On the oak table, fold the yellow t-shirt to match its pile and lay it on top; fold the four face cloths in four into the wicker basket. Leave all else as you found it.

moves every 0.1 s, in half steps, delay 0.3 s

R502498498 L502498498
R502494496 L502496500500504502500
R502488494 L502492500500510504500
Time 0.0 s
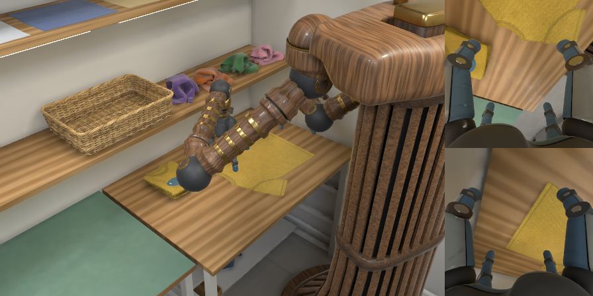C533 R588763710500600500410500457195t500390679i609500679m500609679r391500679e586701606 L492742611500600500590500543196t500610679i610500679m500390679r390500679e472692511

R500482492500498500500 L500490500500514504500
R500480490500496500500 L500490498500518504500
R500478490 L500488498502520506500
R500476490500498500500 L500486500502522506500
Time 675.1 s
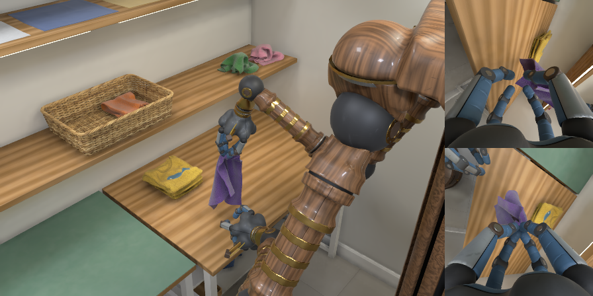C533 R498714573472595513460476589008t500488680i513501681m499516680r494501677e601698527 L502765533461547579410463478034t500527679i526500679m500473679r474500679e510688385

hold
hold
hold
hold
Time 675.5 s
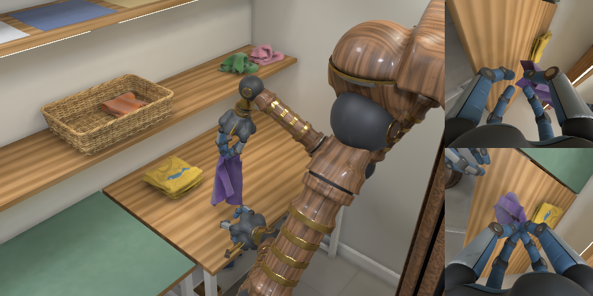C533 R498714573472595513460476589008t500488680i513501681m499516680r494501677e601698527 L502765533461547579410463478034t500527679i526500679m500473679r474500679e510688385

hold
hold
hold
hold
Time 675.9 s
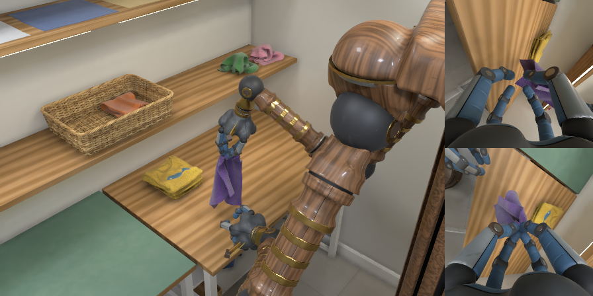C533 R498714573472595513460476589008t500488680i513501681m499516680r494501677e601698527 L502765533461547579410463478034t500527679i526500679m500473679r474500679e510688385

hold
hold
hold
hold
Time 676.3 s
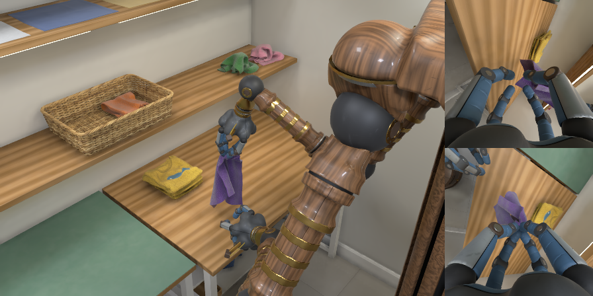C533 R498714573472595513460476588008t500488680i513501681m499516680r494501677e601698527 L502765533461547579410463478034t500527679i526500679m500473679r474500679e510688385

hold
hold
hold
hold
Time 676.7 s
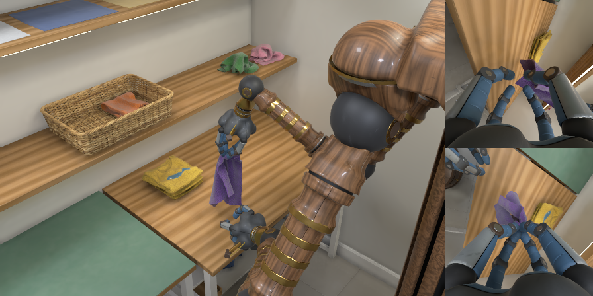C533 R498714573472595513460476589008t500488680i513501681m499516680r494501677e601698527 L502765533461547579410463478034t500527679i526500679m500473679r474500679e510688385

hold
hold
hold
hold
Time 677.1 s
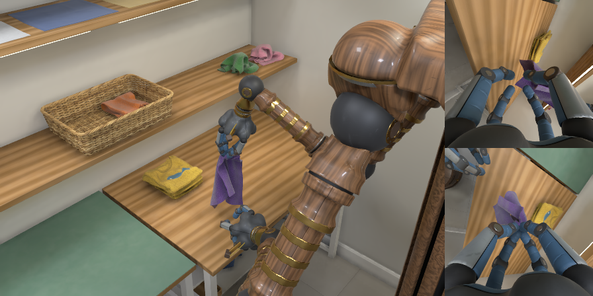C533 R498714573472595513460476588008t500488680i513501681m499516680r494501677e601698527 L502765533461547579410463478034t500527679i526500679m500473679r474500679e510688385

hold
hold
hold
hold
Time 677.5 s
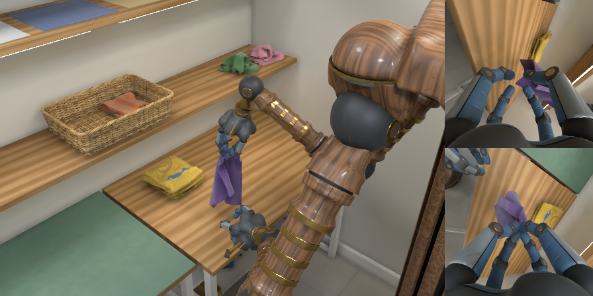C533 R498714573472595513460476588008t500488680i513501681m499516680r494501677e601698527 L502765533461547579410463478034t500527679i526500679m500473679r474500679e510688385

L504498502502500500500
R504494502502496500500 L506492506504500496500
R506490504504492500500 L508488508506498492500
R506488508506490500500 L508484512510496490500
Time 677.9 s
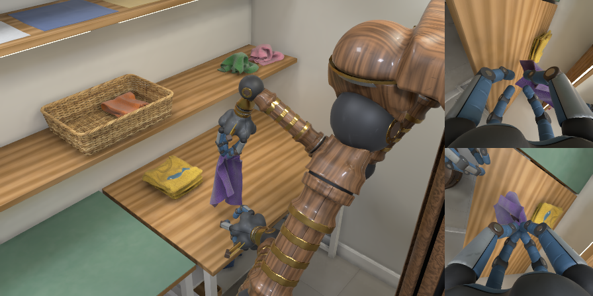C533 R498714573472595513460476588008t500488680i513501681m499516680r494501677e601698527 L502765533461547579410463478034t500527679i526500679m500473679r474500679e510688385

R506490508506488500500 L510482514512496490500
R508488508506488502500 L512482514512496488500
R508486510506488502500 L514482516512496486500
R508486510508486500500 L514478518514496486500
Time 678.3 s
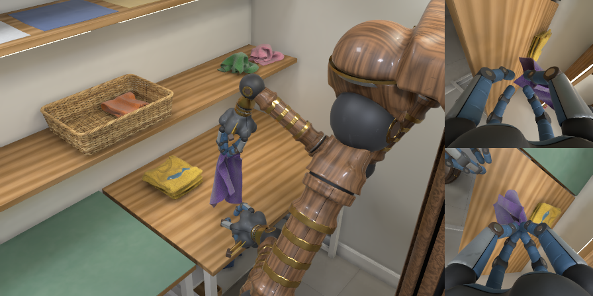C533 R498713574471595514455474586008t500488680i513501681m499516680r494501677e601698527 L503763535463545581408469475034t500527679i526500679m500473679r474500679e512689385

R506486510508484500500 L514476520516494486500e514510506
R508484510508484500500 L514476520516494484500e510510508
R508482512508484500500 L516476522516494482500e512510508
R508482514508482502500 L516474522518494482500e514510510
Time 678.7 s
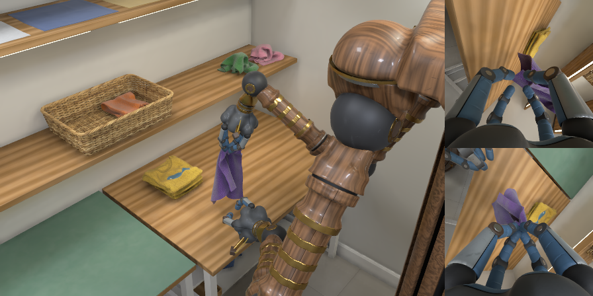C533 R499710576470594516447470579008t500488680i513501681m498516680r494501677e601698528 L506759539464541584407481470034t500527679i526500679m500473679r474500679e516691385

R508482514510482502500 L518474524518494482500e514510512
R510484512510482500500 L518474524518494482500e514510512
R510482512510480500500 L518474524518494480500e514510512
R508482512510480500500 L518474524518494480500e514512514
